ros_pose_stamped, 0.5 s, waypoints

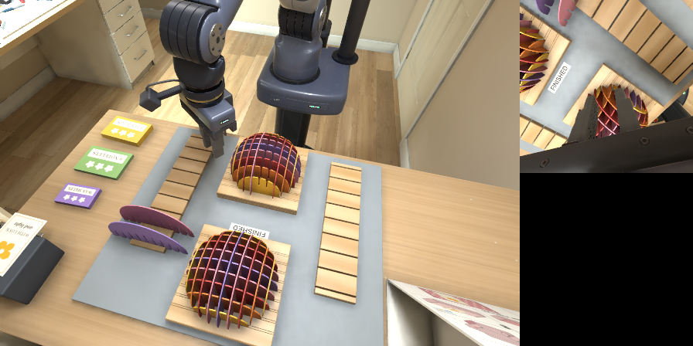R 537 -91 1032, 0 0 -100, -60 -80 0, 24. Base. Camera 879 85 1441, -59 -14 -80, -25 97 2
pose: {position: {x: 0.5369, y: -0.0909, z: 1.0320}, orientation: {x: -0.948, y: 0.317, z: 0.002, w: 0.001}}
gripper: {position: 0.0244}
base: {forward: 0.0000, left: 0.0000, turn_left: 0.000}

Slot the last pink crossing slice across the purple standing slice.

pose: {position: {x: 0.6289, y: -0.1675, z: 1.0158}, orientation: {x: -0.796, y: 0.605, z: 0.000, w: 0.001}}
base: {forward: -0.0001, left: -0.0001, turn_left: 0.000}
